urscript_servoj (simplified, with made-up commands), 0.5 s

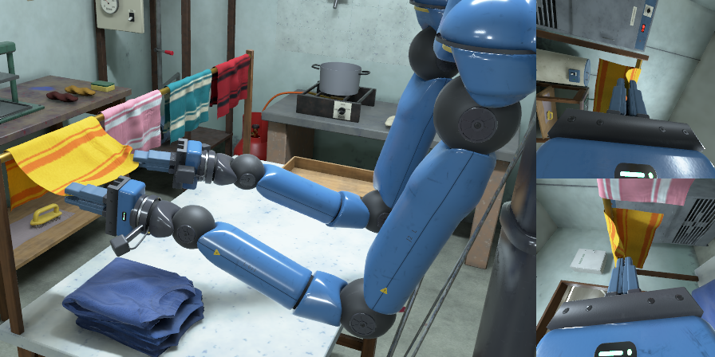R joints -16 6 108 -8 -18 -97, 663 -61 305, 97 23 12, 17 -20 -96, 2. L joints -8 12 101 -8 -16 -80, 714 131 307, 99 -10 13, -12 6 99, 8. Torso joints 670. Base. Camera 267 1033 759, 11 -91 -39, -99 -14 5
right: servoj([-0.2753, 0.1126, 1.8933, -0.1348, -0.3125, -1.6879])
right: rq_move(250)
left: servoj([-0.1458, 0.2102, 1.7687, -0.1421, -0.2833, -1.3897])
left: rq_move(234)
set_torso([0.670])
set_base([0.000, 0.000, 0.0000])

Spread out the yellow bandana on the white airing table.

right: servoj([-0.2867, 0.1128, 1.9016, -0.2060, -0.3304, -1.6138])
right: rq_move(252)
left: servoj([-0.1420, 0.2074, 1.7767, -0.1116, -0.2909, -1.4172])
left: rq_move(241)
set_base([0.000, 0.000, 0.0003])
